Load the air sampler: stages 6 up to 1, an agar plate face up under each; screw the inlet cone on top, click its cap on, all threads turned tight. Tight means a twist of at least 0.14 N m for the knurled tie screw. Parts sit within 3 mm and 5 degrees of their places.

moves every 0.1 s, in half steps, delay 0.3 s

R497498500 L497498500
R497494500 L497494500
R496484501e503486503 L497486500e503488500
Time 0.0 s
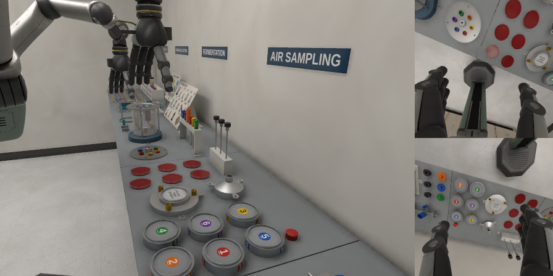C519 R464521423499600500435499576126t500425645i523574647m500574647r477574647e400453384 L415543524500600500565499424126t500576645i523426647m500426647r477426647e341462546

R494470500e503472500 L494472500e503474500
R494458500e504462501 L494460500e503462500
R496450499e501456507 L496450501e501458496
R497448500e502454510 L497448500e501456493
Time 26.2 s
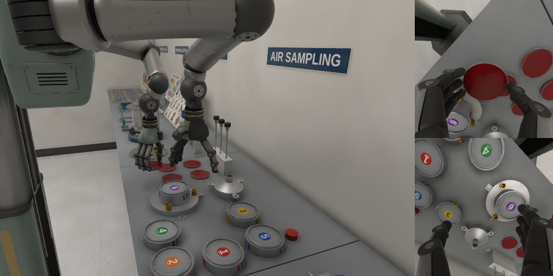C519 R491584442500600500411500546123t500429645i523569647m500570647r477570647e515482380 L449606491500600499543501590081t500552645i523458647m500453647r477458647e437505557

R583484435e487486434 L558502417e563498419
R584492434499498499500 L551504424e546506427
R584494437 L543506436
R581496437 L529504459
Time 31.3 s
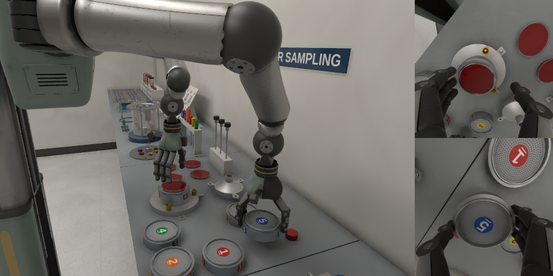C519 R536612409500600500410500543102t500440646i523556647m500559647r477554647e512495355 L472601466500600499543501590100t500560645i523442647m500442647r477442647e460501533

R419474558 L483554586
R420476559 L485562569
R420476559e508498561 L486560554
R420480559e508494564 L493542535
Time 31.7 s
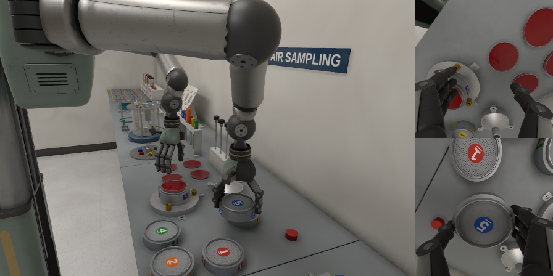C519 R520606421500600500410500543102t500440646i523556647m500559647r477554647e513493360 L468606489499600498543502590100t500560645i523442647m500442647r477442647e446500550

R420482559 L496524518
R419490558
R419496558 L499500499
R416500558
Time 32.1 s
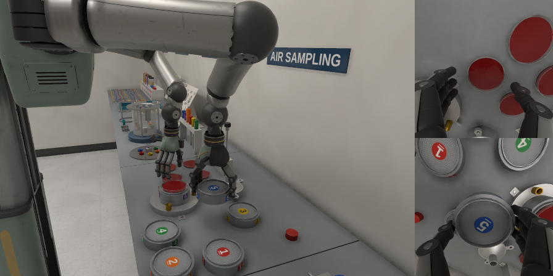C519 R502602434500600500410500543102t500440646i523556647m500559647r477554647e515493372 L466618501499600498543502590101t500560645i523442647m500442647r477442647e438505556

R419500558
R430504552
R441504543e484512562
R462504524e489508537
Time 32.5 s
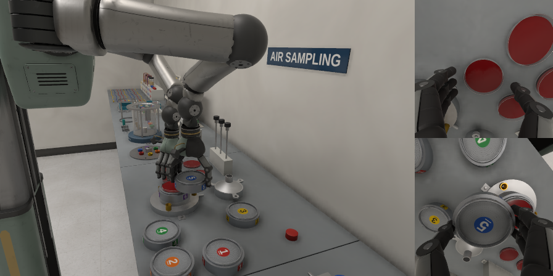C519 R484601447500600499410500543102t500440646i523556647m500559647r477554647e514497390 L466619502499600499543502590101t500560645i523442647m500442647r477442647e437506557

R480502512e495506517
R492500503e497500509
hold
hold
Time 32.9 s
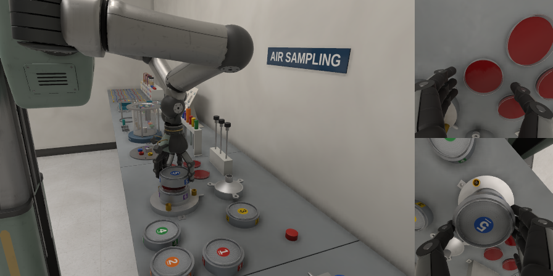C519 R472602457500600499410501543102t500440646i523556647m500559647r477554647e511500404 L466619502500600498543502590101t500560645i523442647m500442647r477442647e437506557

hold
hold
hold
R499498496 L499498496
R500498494
